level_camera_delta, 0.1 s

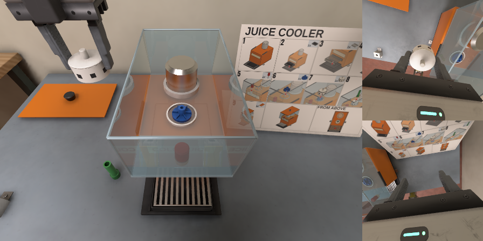R 340 98 253, 0 99 16, 100 0 -1, 80. L -165 161 267, 0 100 0, 100 0 0, 59. Base. Head 0 51. Camera 445, 0 78 63, 100 0 0

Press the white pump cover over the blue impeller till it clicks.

R500500500 L533458494499500500487 B500500500
